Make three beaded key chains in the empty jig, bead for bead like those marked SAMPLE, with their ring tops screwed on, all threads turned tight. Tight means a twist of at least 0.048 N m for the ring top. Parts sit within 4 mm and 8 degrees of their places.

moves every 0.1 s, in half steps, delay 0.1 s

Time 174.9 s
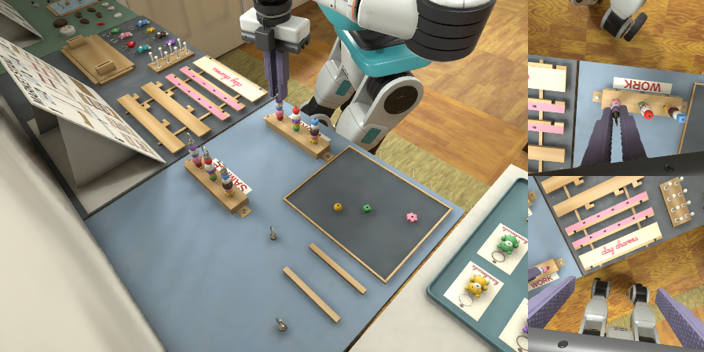C550 R479580458500600500484500599128e472529531 L500620404500600500569500428012e554556352

L500500500500614500500
L500500500500606500522
L500500500500564500500
L500500500500522500500
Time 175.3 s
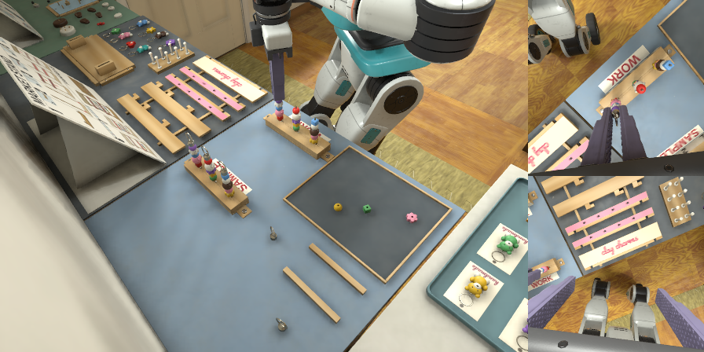C550 R479580458500600500484500599128e472529531 L500620405500600500503500400012e553556352

hold
L500500500500492500500
L500500500500452500500
L500500500500410500500
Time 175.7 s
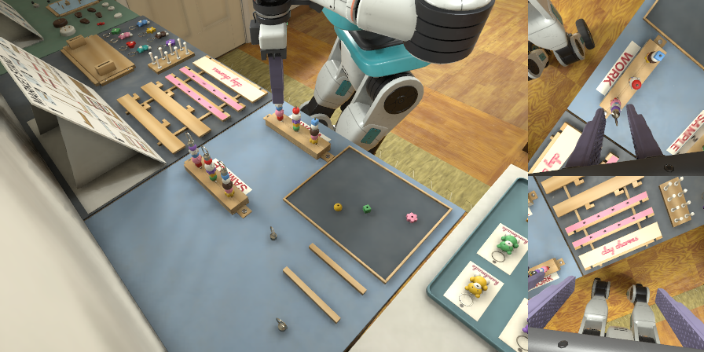C550 R479580458500600500484500599128e472529531 L500620405500600500496500400034e553556352

L500500500500390500500e500496500
L500500500500388500500
L500500500500388500500
L500500500500388500500
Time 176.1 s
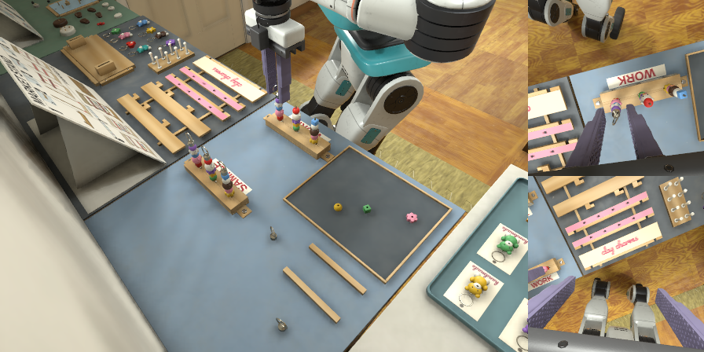C550 R479580458500600500484500599128e472529531 L500620405500600500566500425034e553556352

L500500500498388500500
L500500500498388500500
L500500500500388500500
L500500500500388500500e502494498
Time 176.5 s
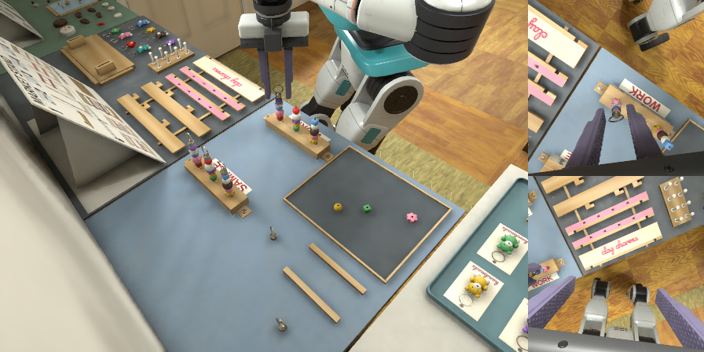C550 R479580458500600500484500599128e472529531 L500620405500600500600500500034e553556352

L500500500500388500500
L500500500500388500500
L502500500500388498500
L500500500500388498500
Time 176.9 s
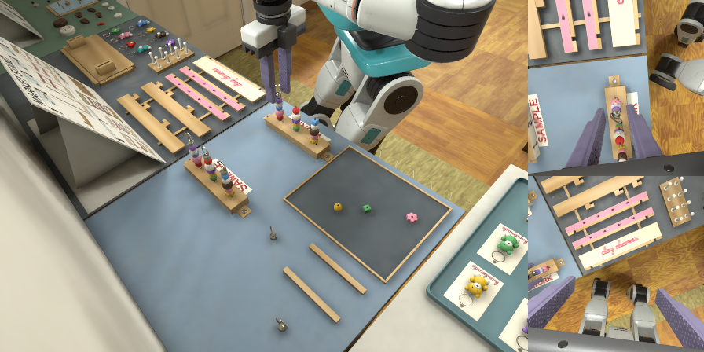C550 R479580458500600500484500599128e472529531 L500620405500600500565500576034e553556352

L500500502500388500500
L500500500500388500500
L500500500500386500500
L500500500500386500500e500492500
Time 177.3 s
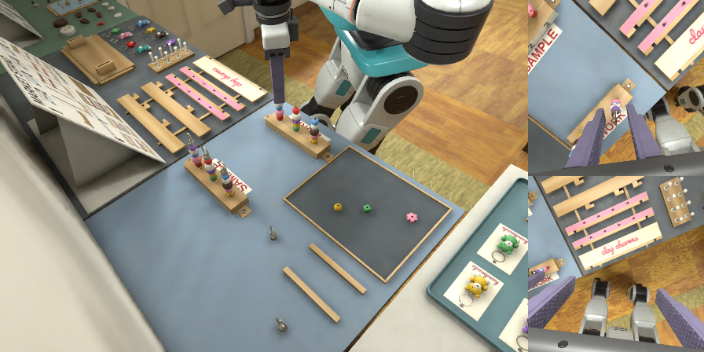C550 R479580458500600500484500599128e472529531 L500620405500600500485500599034e553557352

L500500500500388500500
L500500500500388500500
L500500500500388500500
L500500500500396500483
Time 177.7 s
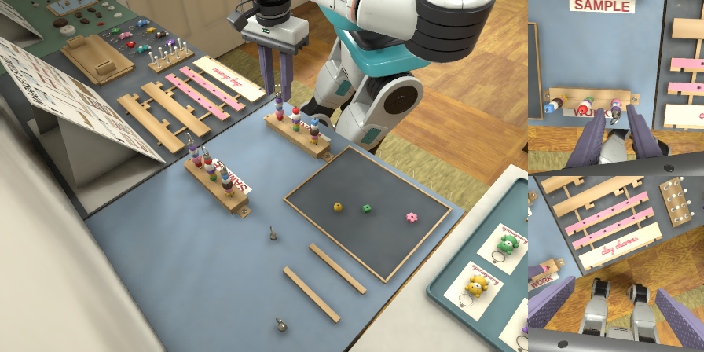C550 R479580458500600500484500599128e472529531 L500620405501600500410500544034e553556352

L500500500500436500500
L500500500500478500500
hold
hold
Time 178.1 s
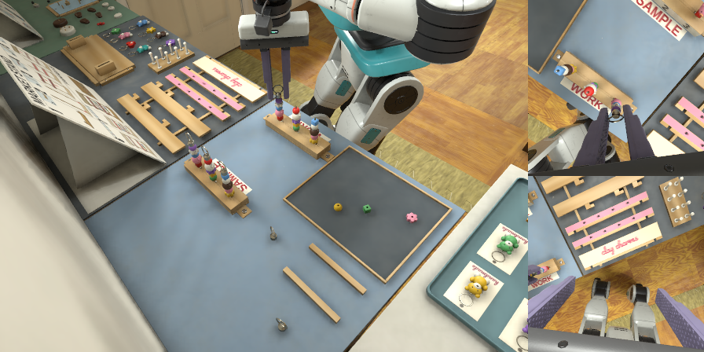C550 R479580458500600500484500599128e472529531 L500620405500600501400500505023e554556352

L500500500500502500492
hold
hold
L500500500500546500500
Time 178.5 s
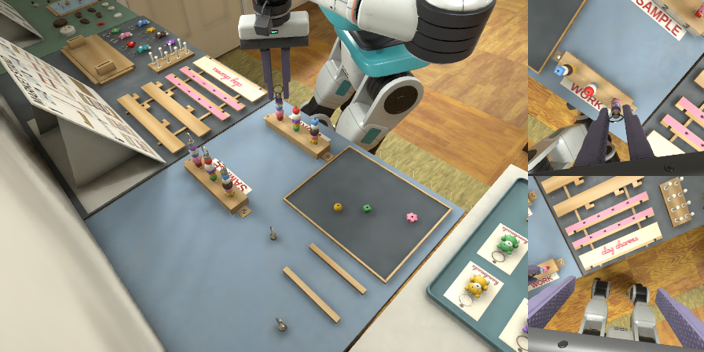C550 R479580458500600500484500599128e472529531 L500620405500600501400500506023e554556352

L500500500500594500500
L500500500500612500500
L500500500500612500500
L500500500500612500500
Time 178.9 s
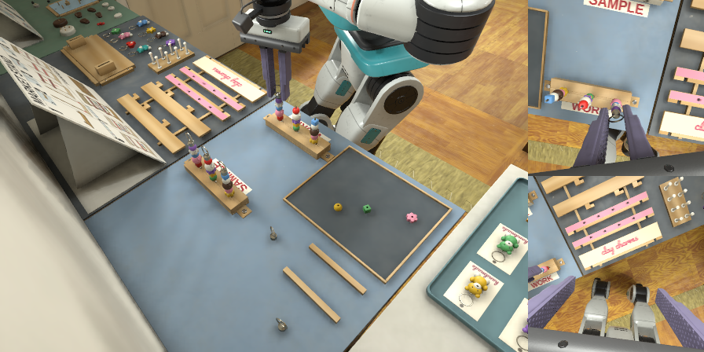C550 R479580458500600500484500599128e472529531 L500620405501600500426500567023e553557352

L500500500500612500500e502494498
L500500500500612500500
L500500500500612500500
L500500500500612500500
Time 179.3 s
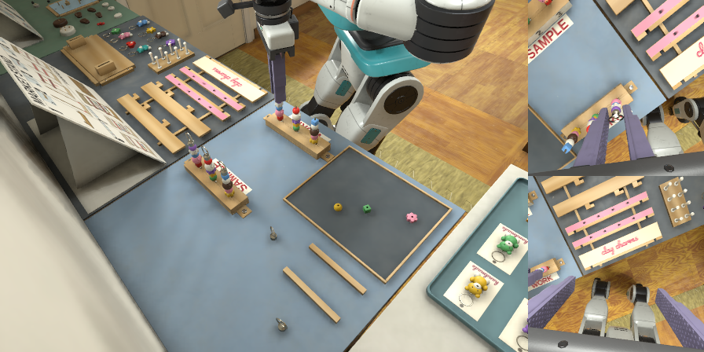C550 R479580458500600500484500599128e472529531 L500620405500600500491500600023e553556352

L500500500500612500500
L500500500500612500500
L500500500500612500500
L500500500500612500500
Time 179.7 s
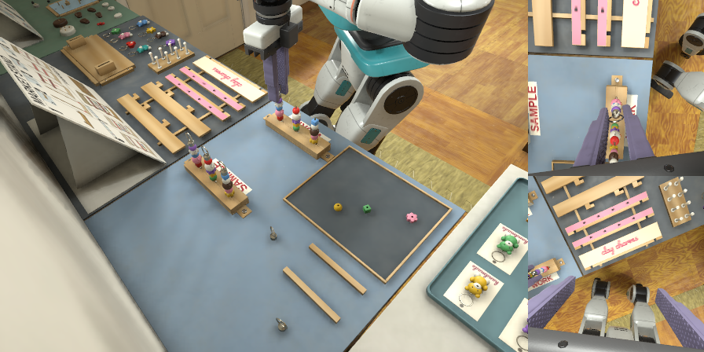C550 R479580458500600500484500599128e472529531 L500620405500600500570500572023e553556352

L500500500500612500500e500494500
L500500500500612500500
L500498500500612500500
L500500500500612500500
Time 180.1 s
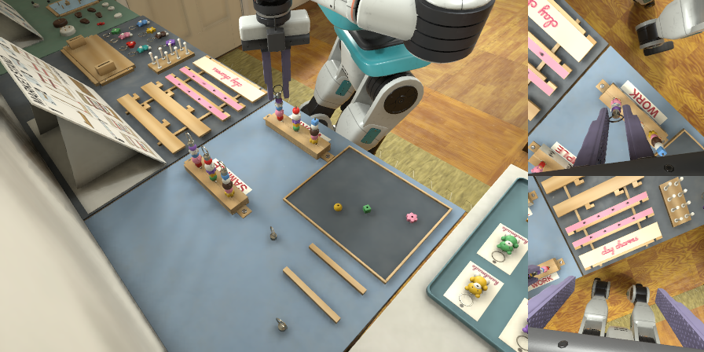C550 R479580458500600500484500599128e472529531 L500620405500600500600500495023e553556352

L500500500500612500500
L500500500500612500500
L500500500500612500500
L500500500500612500500e500494500
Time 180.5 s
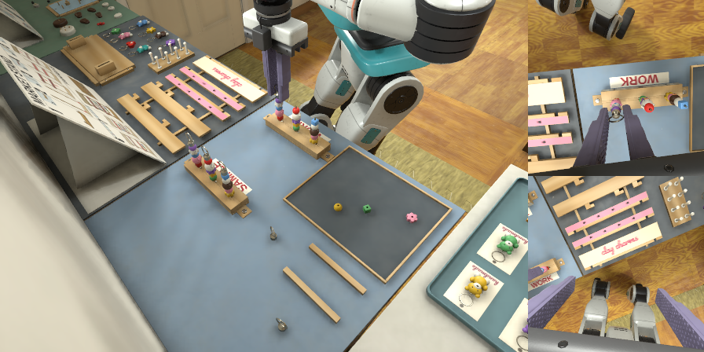C550 R479580458500600500484500599128e472529531 L500620405500600500561500421023e553556352

L500500500500604500511
L500498500500564500500
L500498500500522500500
hold
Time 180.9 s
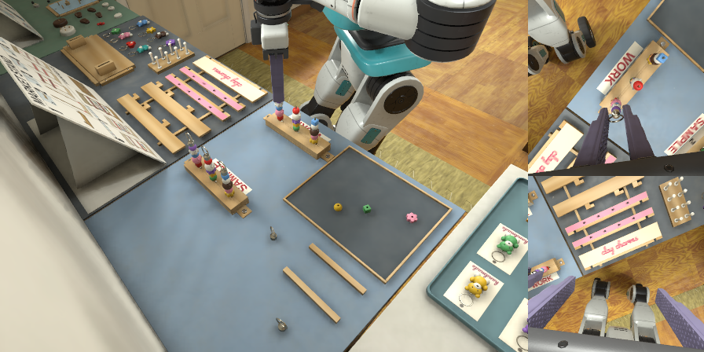C550 R479580458500600500484500599128e472529531 L500620405500600500496500400023e553556352

hold
hold
L500502500500492500500
L500502500500452500500
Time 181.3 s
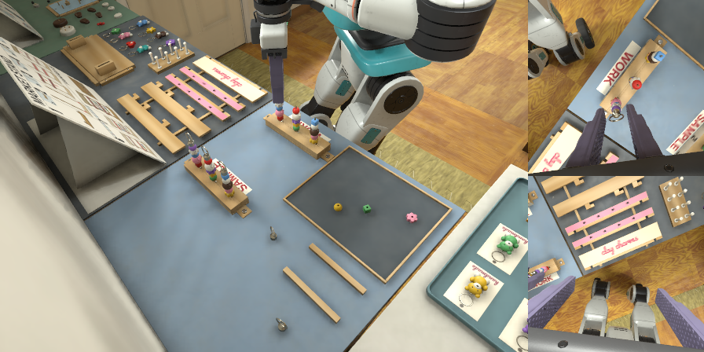C550 R479580458500600500484500599128e472529531 L500620405499600500495500400034e553556352

L500500500500408500500
L500500498500390500500
L500500500500388500500
L500500500500386500500
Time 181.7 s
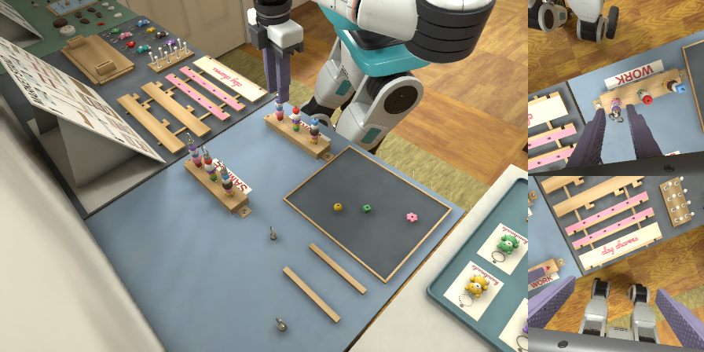C550 R479580458500600500484500599128e472529531 L500620404500600500559500419034e553556352

L500500500500386500500e498496500
L500500500500386500500
L500500500500386500500
L500500500500388498500
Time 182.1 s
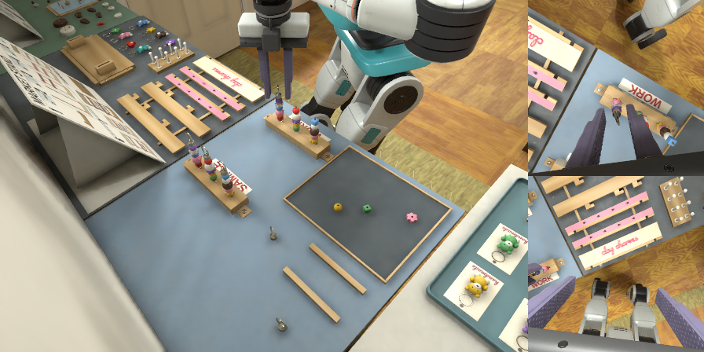C550 R479580458500600500484500599128e472529531 L500620405500600500600500493034e553556352

L500500500500388500500
L500500500500386500500
L500500500500386500500
L500500500500386500500e498492500
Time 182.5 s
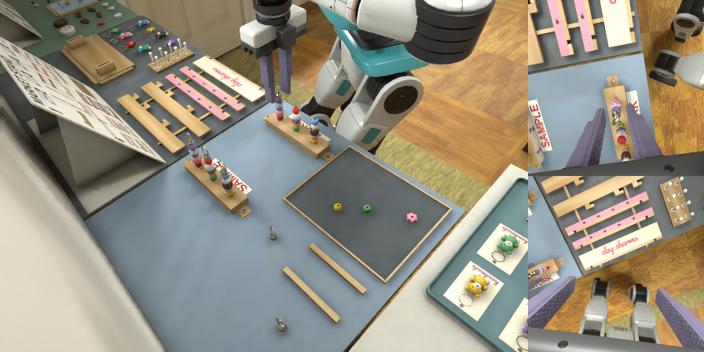C550 R479580458500600500484500599128e472529531 L500620404500600500570500571034e553556352

L500500500500388500500
L500498500500388500500
L500500500500386500500
L500500500500386500500
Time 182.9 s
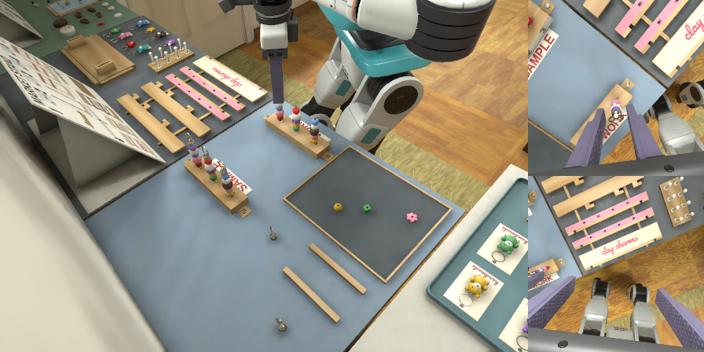C550 R479580458500600500484500599128e472529531 L500620405500600500492500600034e553556352

L500500500500388500500
L500500502500388500500
L500500500500386500500
L500500500500386500500
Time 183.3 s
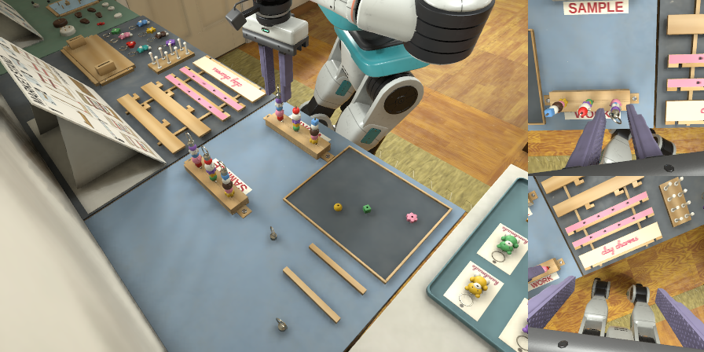C550 R479580458500600500484500599128e472529531 L500620405500600500419500558034e553556352

L500500500500394500475
L500500500500434500500
hold
hold
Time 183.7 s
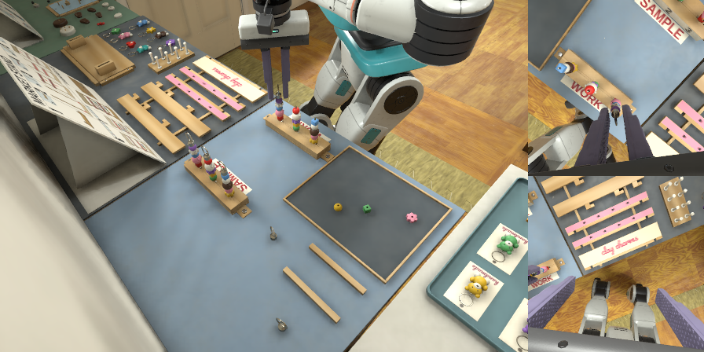C550 R479580458500600500484500599128e472529531 L500620405500600500400500500013e553557352

hold
hold
L500500500500500502495
hold
L500500500500500500504
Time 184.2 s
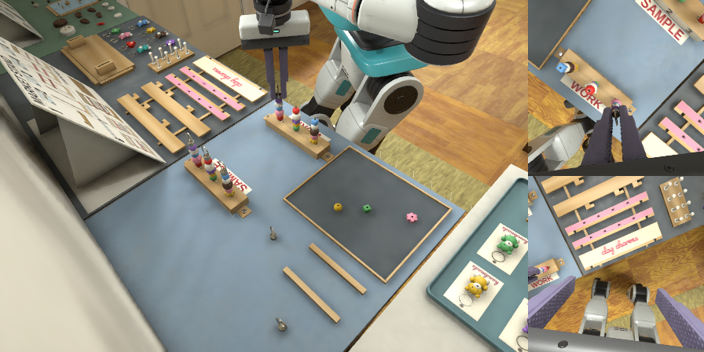C550 R479580458500600500484500599128e472529531 L500620404499600500400499500012e554557352

hold
hold
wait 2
L500500500500548500500e498490500
L500500500500596500500
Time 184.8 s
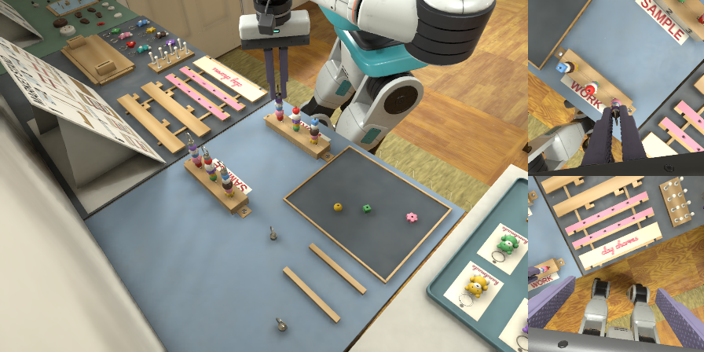C550 R479580458500600500484500599128e472529531 L500620405500600500400500505012e554556352

L500500500500612500500
L500500500500612500500
L500500500500614500500
L500500500500614500500
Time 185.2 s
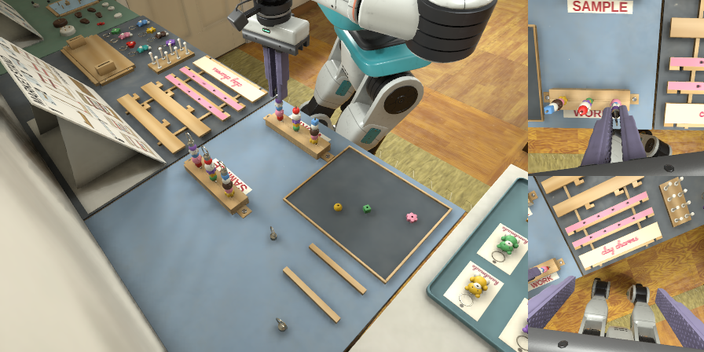C550 R479580458500600500484500599128e472529531 L500620405500600500430500571012e554556352

L500500500500614500500
L500500500500614500500
L500500500500614500500
L500500500500614500500
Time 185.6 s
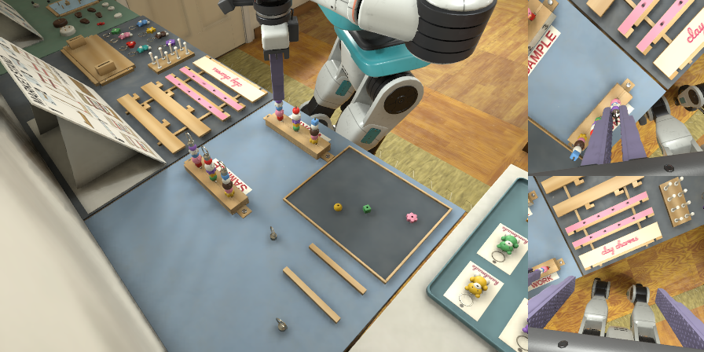C550 R479580458500600500484500599128e472529531 L500620405500600501509499600012e554556352

L500500500500612500500e496494501
L500500500500612500500
L500500500500614500500
L500500500500614500500
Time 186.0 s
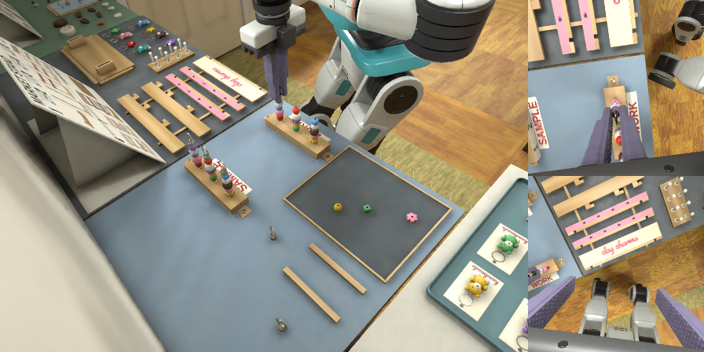C550 R479580458500600500484500599128e472529531 L500620405501600500587499548012e553556352

L500500500500614500500
L500500500500614500500
L500500500500614500500
L500500500502614500500
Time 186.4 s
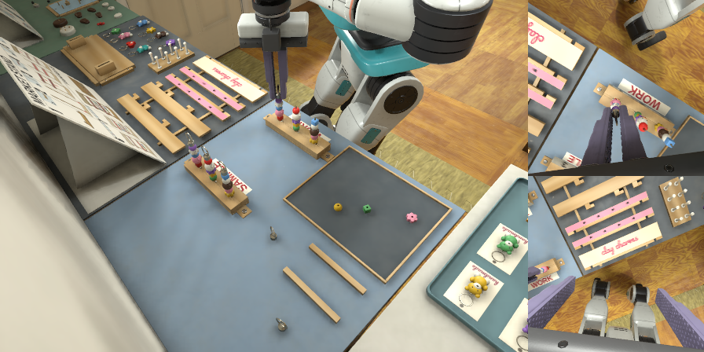C550 R479580458500600500484500599128e472529531 L500620405501600500597499475012e553556352

L500500500502614500500e505492497
L500500500500612502500
L500500500500612502500
L500500500500606500522
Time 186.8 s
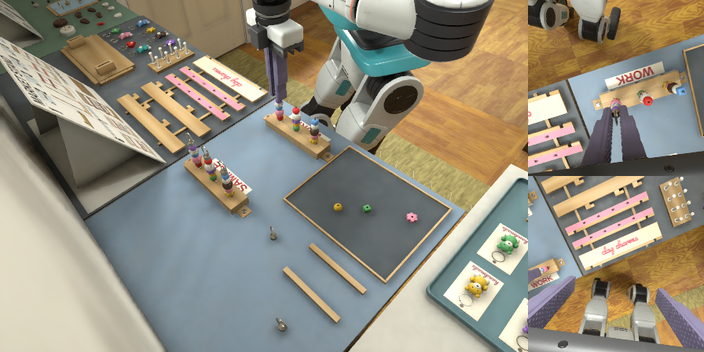C550 R479580458500600500484500599128e472529531 L500620405500600500543500410012e553556352

L500500500500566500500
L500500500500522500500
hold
hold
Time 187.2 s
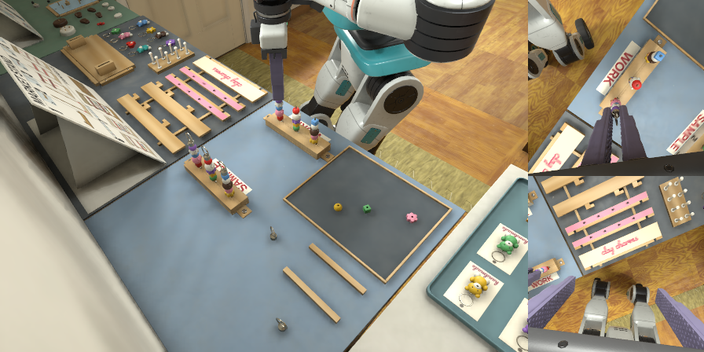C550 R479580458500600500484500599128e472529531 L500620405500600499494499400012e553556352

hold
L500500500500492500500
L500500500500452500500
L500500500500410500500
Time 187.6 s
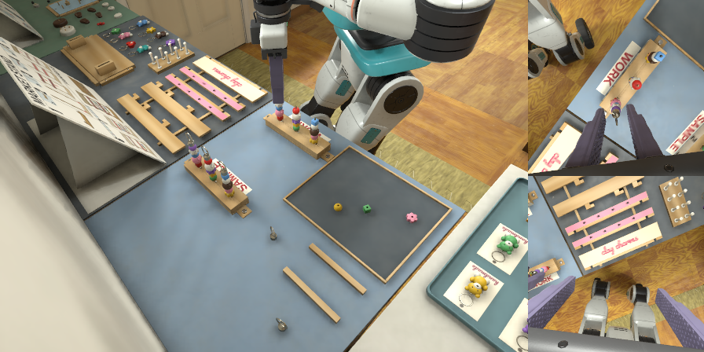C550 R479580458500600500484500599128e472529531 L500620405500600499496499400034e553556352

L500500500500392500500
L500500500500388500500
L500500500500388500500
L500500500500388500500e498494500
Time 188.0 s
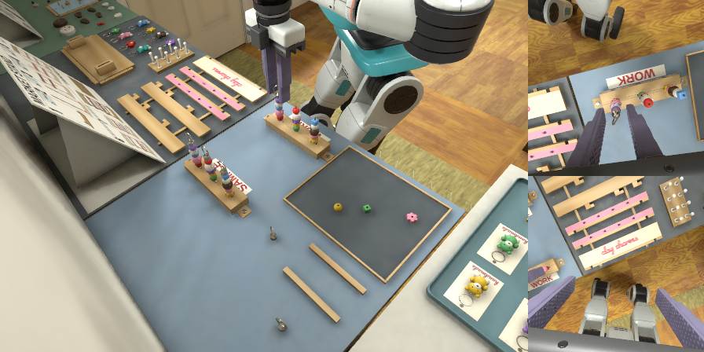C550 R479580458500600500484500599128e472529531 L500620405500600500566500425034e553556352

L500500500500388500500
L500498500500388500500
L500500500500388500500
L500500500500388500500
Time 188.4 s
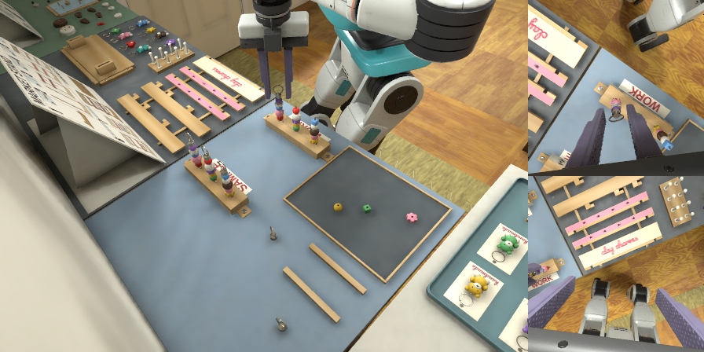C550 R479580458500600500484500599128e472529531 L500620405500600500600500501034e553556352

L500500500500388500500
L500500500500388500500
L500500500500388500500
L500500500500388498500e500496498
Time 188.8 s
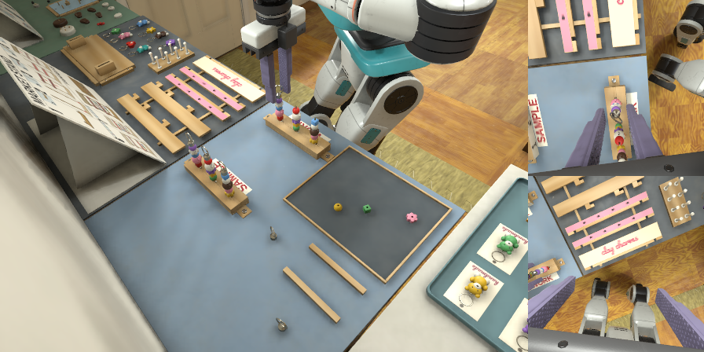C550 R479580458500600500484500599128e472529531 L500620405500600500556500583034e554556352

L500500500500388498500
L498500500500388500500
L500500500500388500500
L500500500500388500500
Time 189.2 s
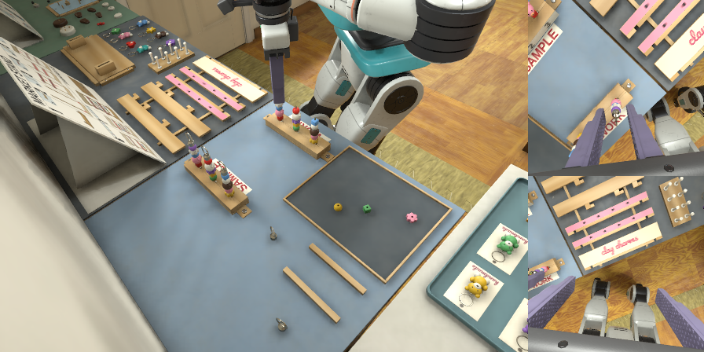C550 R479580458500600500484500599128e472529531 L500620405500600500485500599034e553556352

L500500500500388500500
L500500500500388500500
L500500500500386500500e500496500
L500500502500394500483
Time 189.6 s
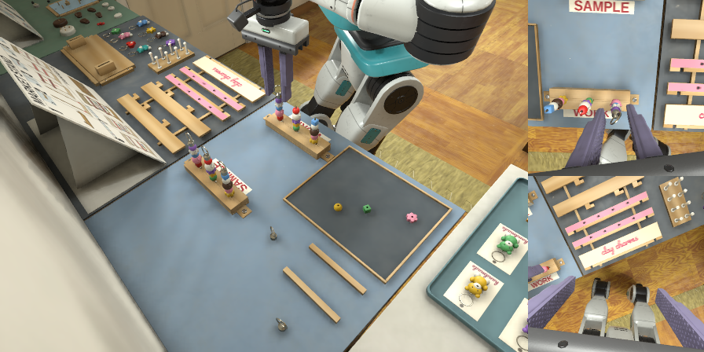C550 R479580458500600500484500599128e472529531 L500620404500600500415500553034e554557352

L500500500500436500500
L500500500500478500500
L500500500
hold
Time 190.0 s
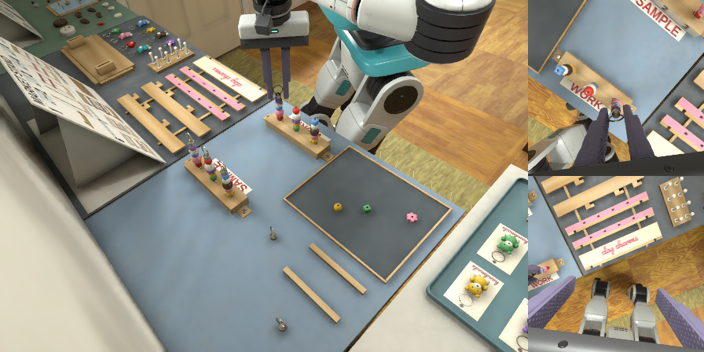C550 R479580458500600500484500599128e472529531 L500620405500600500400500505023e553556352

hold
L500500500500502500492
hold
hold
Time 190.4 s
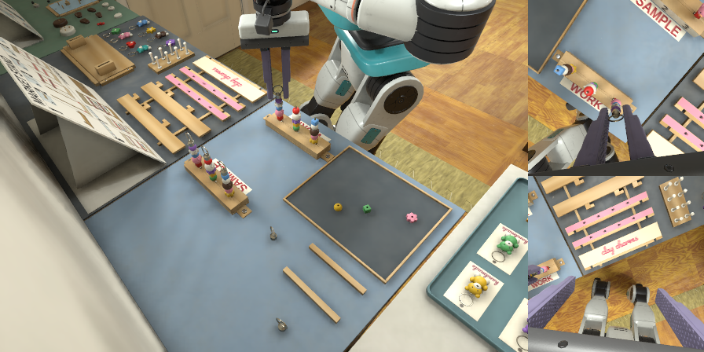C550 R479580458500600500484500599128e472529531 L500620405500600500400500506023e553556352

L500500500500548500500
L500500500500596500500
L500500500500612500500
L500500500500614500500
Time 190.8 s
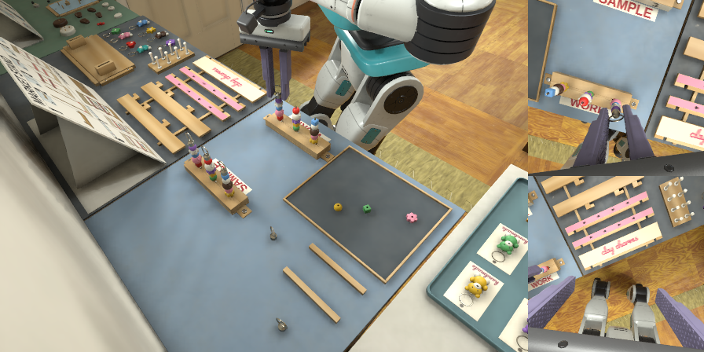C550 R479580458500600500484500599128e472529531 L500620405500600500413500550023e553556352

L500500500500614500500
L500500500500614500500e498494500
L500500500500616500500
L500500500500616500500
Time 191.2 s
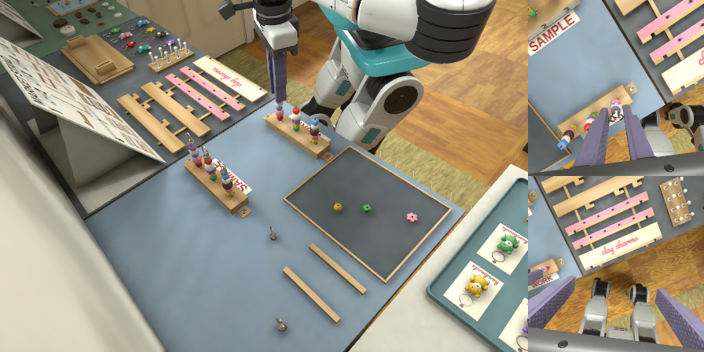C550 R479580458500600500484500599128e472529531 L500620405500600500483500599023e554556352

L500500500500614500500
L500500500500614500500
L500500500500614500500
L500500500500614500500
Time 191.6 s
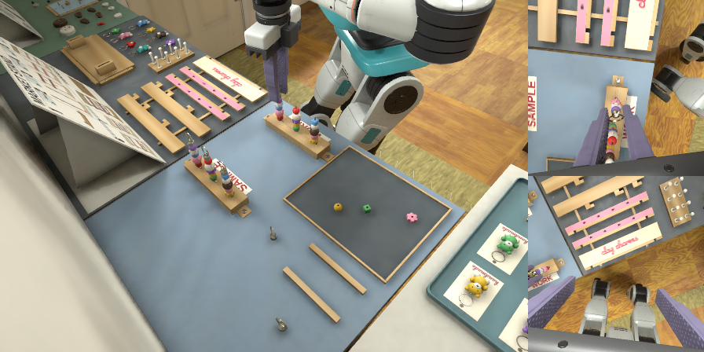C550 R479580458500600500484500599128e472529531 L500620405500600500565500576023e553556352

L500500500500614500500
L500500500500614500500e502494498
L500500500500614502500
L500500500500614502500
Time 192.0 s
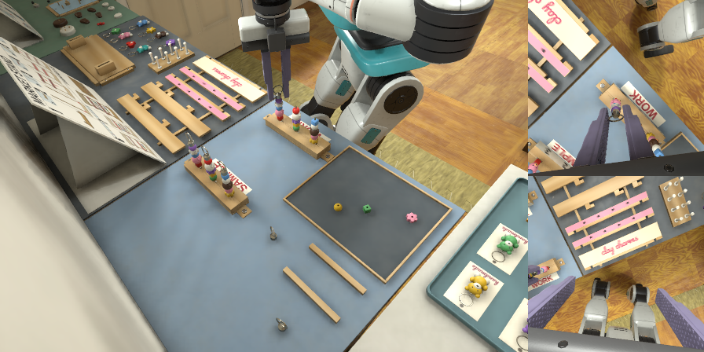C550 R479580458500600500484500599128e472529531 L500620405500600500600500500023e553556352

L500500500500616500500
L498500500500608500511
L498500500500566500500
hold
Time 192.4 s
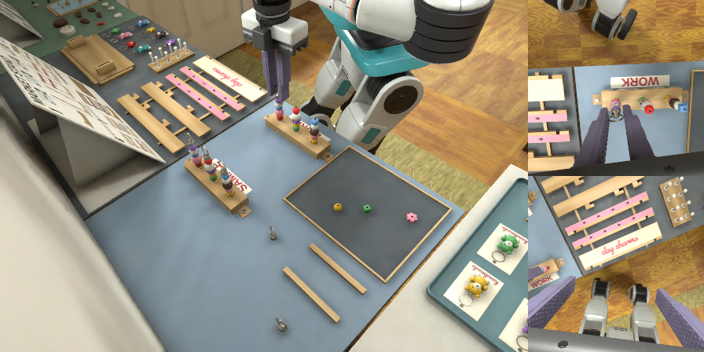C550 R479580458500600500484500599128e472529531 L500620405500600500569500428023e553556352

L500500500
hold
hold
L500500500500494500500
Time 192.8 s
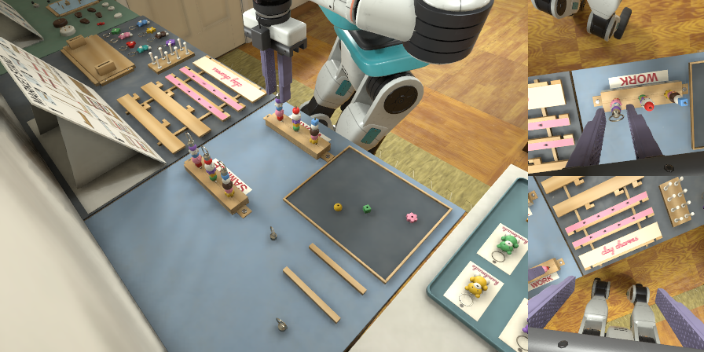C550 R479580458500600500484500599128e472529531 L500620405500600500566500425034e553556352

L500500500500456500500
L500500500500416500500
L500500500500400500500e503494497
L500500500500396500500
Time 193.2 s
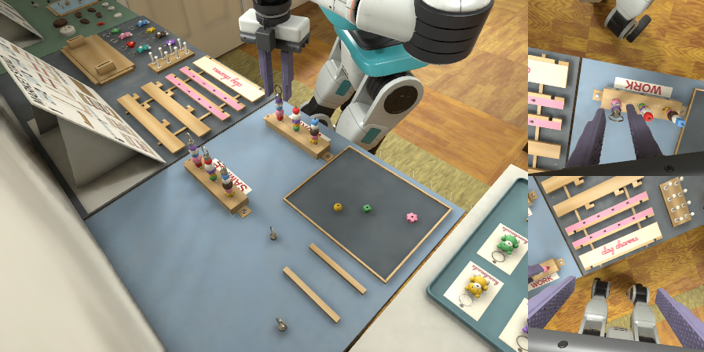C550 R479580458500600500484500599128e472529531 L500620405500600500591500459034e553556352

L500498500500396500500
L500500500500396500500
L500500500500396500500
L500500500500396500500
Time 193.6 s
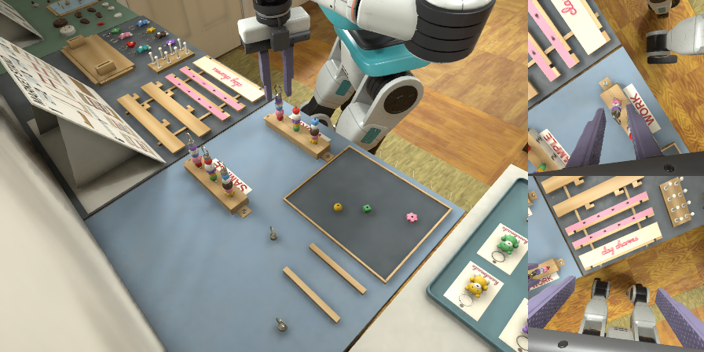C550 R479580458500600500484500599128e472529531 L500620405500600500593500537034e553556352

L500500500500396500500
L500500500500396500500
L500500500500396498500
L500500500500396498500e498494498
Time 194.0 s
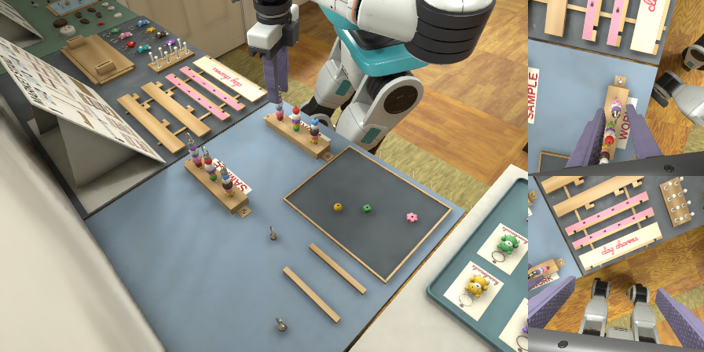C550 R479580458500600500484500599128e472529531 L500620405500600500539500592034e554556352

L500500500500396500500
L500500500500396500500
L502500500500398500500
L500500500500404500480
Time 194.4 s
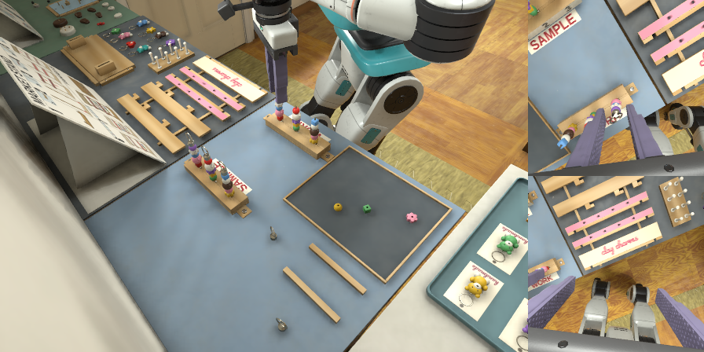C550 R479580458500600500484500599128e472529531 L500620405500600500461500592034e553556352

L500500500500440500500
L500500500500480500500
hold
hold
